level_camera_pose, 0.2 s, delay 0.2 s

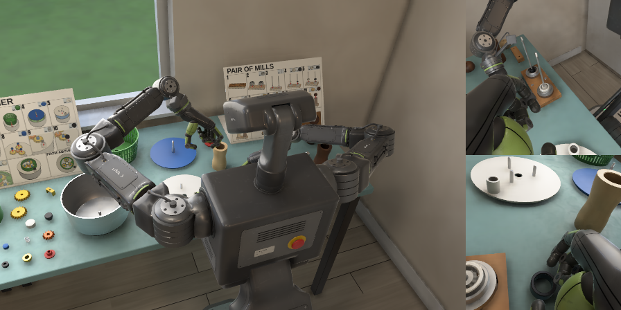R 149 1074 1044, -7 90 -42, -98 0 18, 28, tips 16 17 106, 16 76 108, 6 44 74, -10 41 66, -21 39 59. L -37 860 962, 7 90 -42, -98 -1 -19, 26, tips 17 -19 106, 16 -75 108, 6 -44 74, -10 -40 66, -21 -39 59. Base. Camera 1079, 4 67 74, 100 -6 0
R537768511493590458402500518028t500500500i500500500m500500500r500500500l500500500 L491715490507590458402499481026t500500500i500500500m500500500r500500500l500500500 B500500500

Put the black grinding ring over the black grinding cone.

R537769511493590458402500518018t501506500i501491500l499500499 Li500500499
